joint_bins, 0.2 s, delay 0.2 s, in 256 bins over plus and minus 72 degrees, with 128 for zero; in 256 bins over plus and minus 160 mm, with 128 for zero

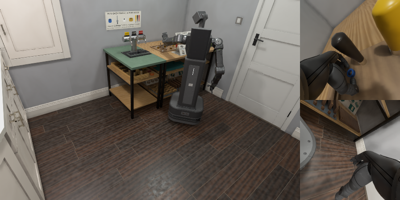R joints -40 14 0 83 -1 -11 2, 164 -301 361, -7 -18 -98, 99 13 -10, 81, tips 13 -10 103, 18 89 104, 3 90 105, -11 90 102, -24 88 86. L joints 59 39 -27 45 61 -64 -29, 674 431 768, 3 -1 -100, -97 26 -3, 18, tips 13 -18 91, 14 -61 92, 5 -37 62, -8 -33 55, -17 -33 50. Torso joints 563. Base. Camera -2036 72 1515, 82 18 -55, 24 -97 5

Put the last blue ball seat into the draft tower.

128 128 128 128 128 128 128 255 128 128 128 128 128 128 128 128 128 128 128 128 128 128 128 128 128 128 128 128 128 128 35 128 128 128 128 129 128 128 128 128 128 128 128 128 128 128 128 128 128 128
